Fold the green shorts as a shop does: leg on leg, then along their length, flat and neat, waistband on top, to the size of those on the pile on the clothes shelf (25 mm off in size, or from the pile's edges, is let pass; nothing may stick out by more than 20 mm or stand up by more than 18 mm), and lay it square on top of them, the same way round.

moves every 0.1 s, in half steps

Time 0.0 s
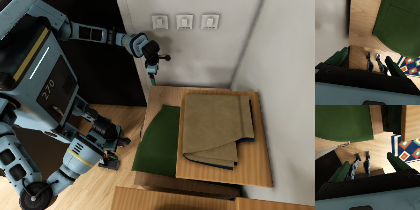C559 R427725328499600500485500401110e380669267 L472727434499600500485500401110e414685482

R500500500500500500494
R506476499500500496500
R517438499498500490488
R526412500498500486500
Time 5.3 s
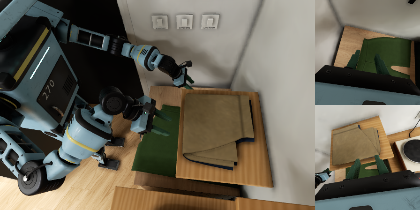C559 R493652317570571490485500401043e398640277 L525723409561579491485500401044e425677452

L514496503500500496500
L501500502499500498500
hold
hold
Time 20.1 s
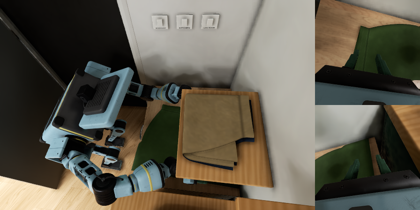C559 R534765296573567489485500401049e424708277 L542778401550586493486500401050e456770436

B530501520
B541502526
B541502526
B530501519
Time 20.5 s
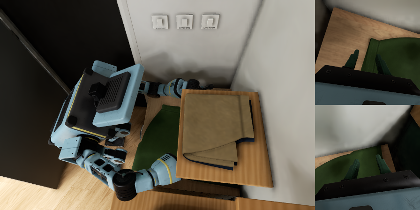C559 R556766309574567494492500400049e447708281 L556779414550586496492500400050e467770442

B513500509
hold
hold
hold
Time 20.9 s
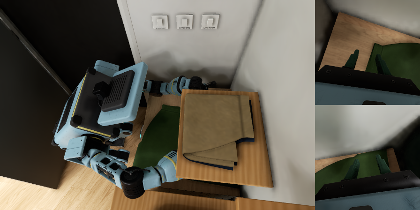C559 R560765311574567495493500400049e452708283 L559778416551586497494500400050e470770444

hold
hold
hold
R512514488500502500500e511522500 L510506487499502498500
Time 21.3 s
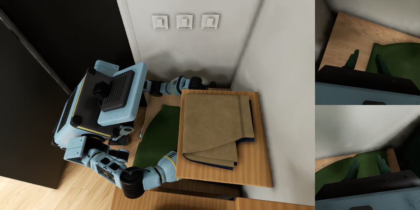C559 R560765311574567495493500400049e452708283 L559778417551586497494500400050e470770444

R527530476e516544497 L517512473499504498500
R530540470500504500500e519550498 L521516467501504497500
R529538470500504500500e516550502 L521516467501504497500
R529536472500504500500 L520514470498504496500
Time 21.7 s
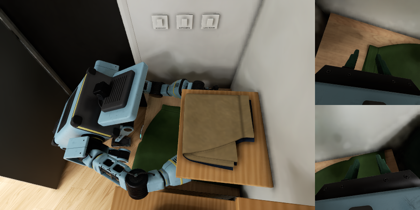C559 R565772306574567493491500400049e455718282 L562781411552585496491501400050e470768440

R528540473500504500500 L518518471498504496500
R527542476500504500500 L519524472499504498500
R526542474501504502500 L519524472499504498500
R525542476 L517524473500504496500
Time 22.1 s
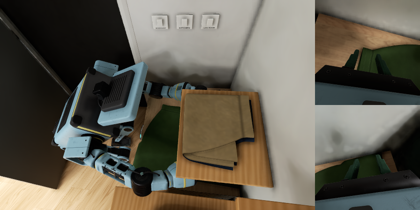C559 R571780301573568491488500401049e459726286 L566785405553585494488500401050e471765436

R522544480500504500500 L515528478500504496500
R519548483500504500500 L512532482499504498500
R516546487500504500500 L511530485499504498500
R509530492 L507520491
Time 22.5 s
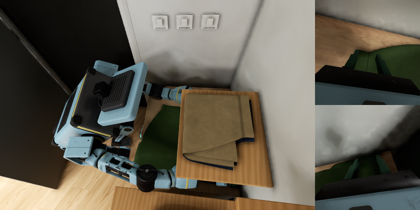C559 R576792296572568489485500401049e462735292 L570792400555583492485500401050e470764433

hold
hold
hold
hold
R500502500 L498502501
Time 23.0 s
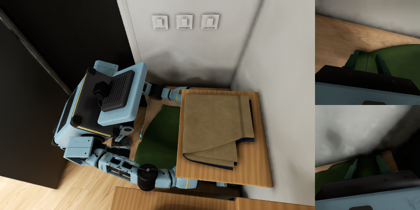C559 R576793296572568489485500401049e462736292 L570793399555583492485500401050e470764433

R500506500 L498504501
R502508499 L500506500
R502508499 L500506500
R500506500 L500508500
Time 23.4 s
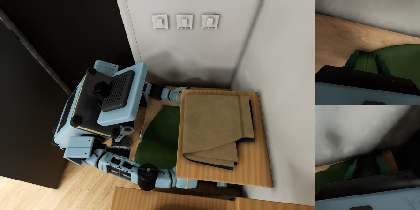C559 R577794296572568489485500401049e463737293 L570794399555583492485500401050e470765433

R500506500 L500506500
R502508499 L498506501
R502508499 L498506501
R500506500 L500508500
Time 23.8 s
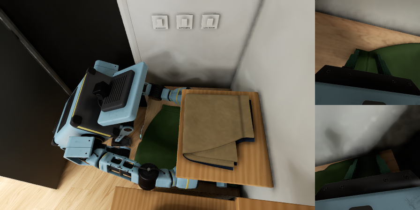C559 R577796296572568489485500401049e463738293 L570796399555583492485500401050e470766433

R500506500 L500506500
R500508500 L500508500
R503508501 L500508500
R502508499 L498508501
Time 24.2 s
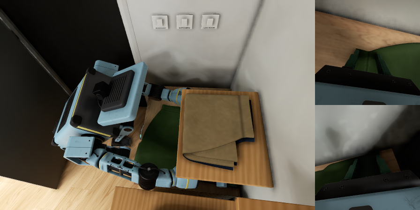C559 R577797296573568489485500401049e463739294 L569797399555583492485500401050e470767433

R500510500
L500508500
hold
hold
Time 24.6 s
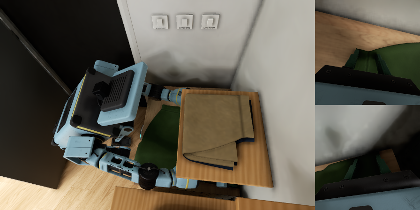C559 R577797296573568489485500401049e463739294 L569797399556583492485500401050e469767433

R500510500501500502490 L500508500500500500490
R501510502501500502490 L498510496500500500490
R501510506501500502490 L499510494499500503490
R499510509501500502495 L499510492
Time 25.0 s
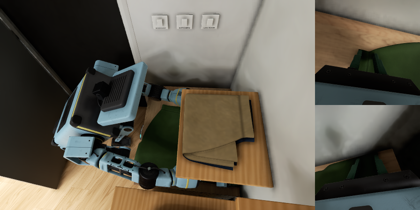C559 R577797296573568489485500401040e463739294 L569797399556583492485500401033e469767433

R500510511501500502490 L499510492499500503493
R500510511 L498510490
R502512510501500502490 L498510490499500503492
R502512510501500502490 L498510490
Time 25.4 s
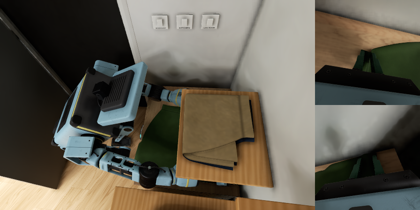C559 R578797298573567489485500401026e464739296 L569797397556583492485500401020e469767432

R500510511501500502490 L498510490500500500493
R500512511501500502490 L500510489
R499512509501500502490 L500510489499500503493
R499512509 L498510490499500503493
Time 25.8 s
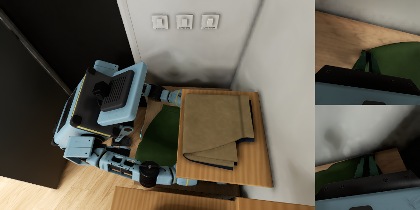C559 R578797299573567488484500401012e464739296 L569797396556583492485500401011e469766431

R499512509501500502494 L499510492499500503495
R500512511501498502494 L499510492499500503495
R500512511 L498510490501500502495
hold
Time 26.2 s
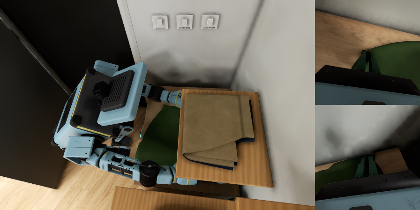C559 R578797301573567489485500401009e464739297 L568797394556582492485501401010e469766430

R501510506
hold
hold
hold
R495492504501500502500 L499498498498500501500
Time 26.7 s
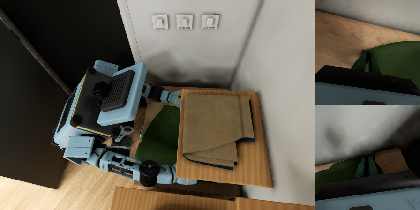C559 R578797301573567489485500401009e464739297 L568797394556582492485501401010e469766430

R490474507 L497484499
R488458503 L498472501499500498500
R486456502 L496466502
R484458503 L494468502499500498500
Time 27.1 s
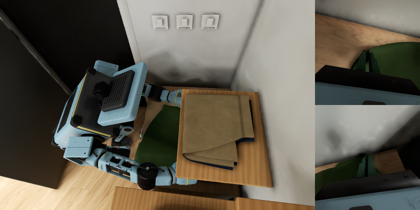C559 R575789302573568489485500401004e462732293 L568792394556582491485500401010e469766431

R482460503 L494470501499500498500
R478460505 L492472501499500498500
R476462506499500498500 L490470502499500498500
R476462506 L490470502499500498500
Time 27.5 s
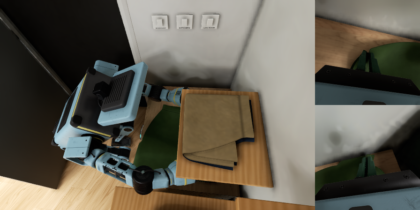C559 R572782303573568489485500401004e459725287 L566786394558581491485500401010e469766432

R474466505 L488472503501500497500
R469468504 L486474504501500497500
R468470507e478486470 L484476503498500496500
R467470505 L482476503
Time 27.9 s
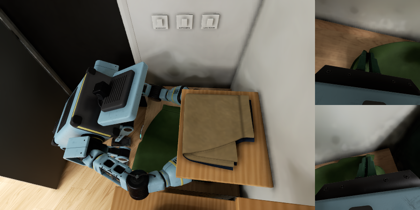C559 R564773304573567489485500401004e455720281 L563779395560580490485499401010e469768433

R467472505 L482476503499500498500
R466472508 L480478504
R464476507502500499500e480492474 L476482506501500497500
R463478505e475502467 L476482504
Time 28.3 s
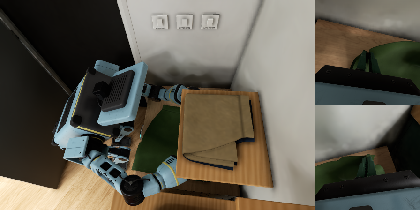C559 R557767306574567489485500401004e450716275 L558774396561579490485499401010e468771434

R464480507499500498500e477500473 L477484503499500498500
R478486505 L486490502
hold
hold
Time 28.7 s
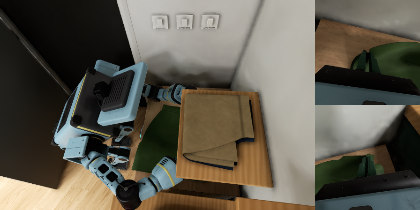C559 R552764306574566489485500401004e447716271 L555772397561578490485499401010e467773435

hold
hold
hold
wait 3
B494501500
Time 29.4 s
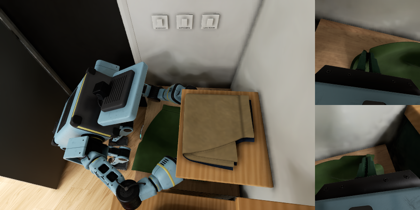C559 R552765306574566489485500401004e447716272 L555772396561578490485499401010e467773435

B481502500
B466503500
B454504500
R496496500 B446505499
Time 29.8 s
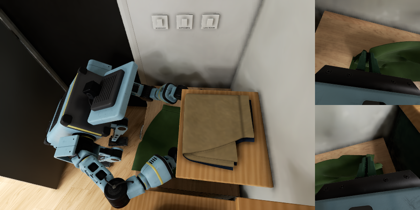C559 R536764309574566489485500401004e434716274 L540772399561578490485499401010e454773437

B443506499
B445506500
B451505500
B461503500
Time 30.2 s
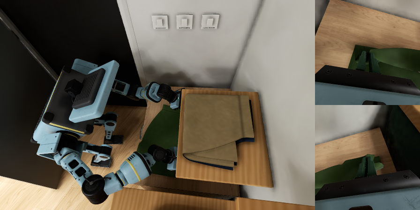C559 R515764312574566489485500401004e410716277 L518772402562578490484499401010e431773441

B475502500
hold
R504504500501500502500
hold
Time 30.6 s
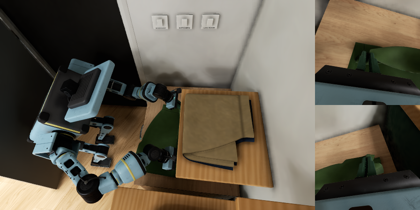C559 R509765313574566489485500401004e404716278 L512772403561578490485499401010e424773442

hold
hold
R500500500
hold
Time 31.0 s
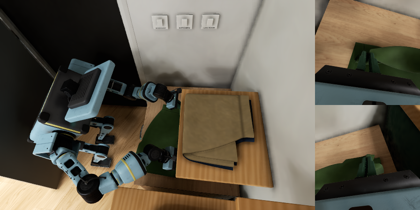C559 R509764313574567489485500401004e404716278 L513772403561578490484499401010e425773442

hold
hold
hold
hold
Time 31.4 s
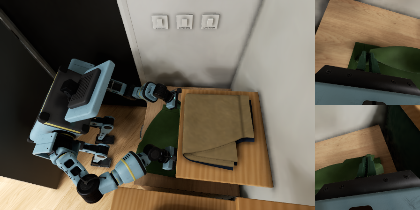C559 R509765313574567489485500401004e404716278 L513772403561578490484499401010e424773442

hold
hold
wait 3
R500502500 L500502500
Re501496502 Le496496502
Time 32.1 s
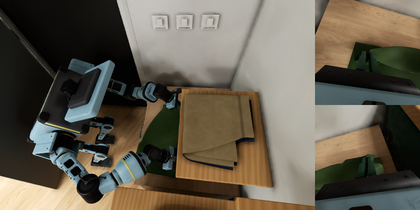C559 R509765313574567489485500401004e404716278 L513772403561578490484499401010e424773442

R500502500e500490504 L500502500e492488501
R500500500e501484506 Le487482501
Re501482508 Le484480503
Re501480508 L500504500e482474503
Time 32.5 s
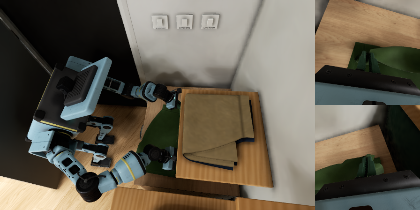C559 R509765313574567489485500401004e404713280 L513772403561578490484499401010e422769442

Re500478511 Le482470503
R500502500e500478511 Le482470503
Re500480511 Le484470503
Re500480511 L501500502e486470502
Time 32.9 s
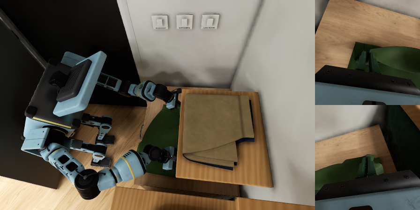C559 R509765313574567489485500401004e404708282 L513772403561578490484499401010e418762443

R500500500e499482509 Le487474501
R500498500e501484506 L500498500e489478500
Re500488504 Le491482499
R500498500 L500498500
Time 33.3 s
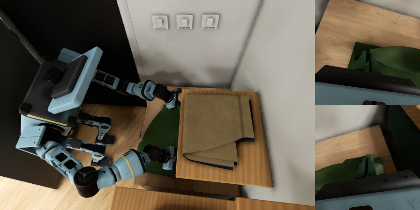C559 R509765313574567489485500401004e404705283 L513772403561578490485499401010e416757443

R500498500
hold
hold
hold
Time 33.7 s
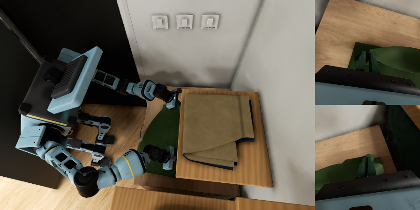C559 R509765313574567489485500401004e404705283 L513772403561578490484499401010e415757443

hold
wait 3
R478496505499500498500 L494498502500500496500
R457496507 L486500504499500494500
R449496509500500496500 L485502504499500492500
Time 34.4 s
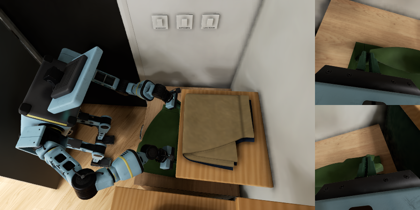C559 R506764314574566489485500401004e402704280 L512772403563577490484499401010e414760444

R452496510 L486500504499500492500
R452500510499500498500 L486502504499500492500
R450500511498500496500 L485502504499500492500
R450504511e477496477 L485504504499500492500
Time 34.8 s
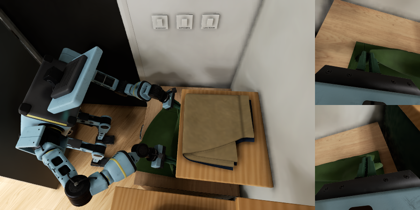C559 R494764316576564488485500401004e397704274 L508773404568572489484499401010e411765446

R452504510498500496500 L486504504501500491500
R452506510 L486504504501500491500
R451510508501500497500 L486508504499498492500
R452510510500500496500 L488506503499498492500
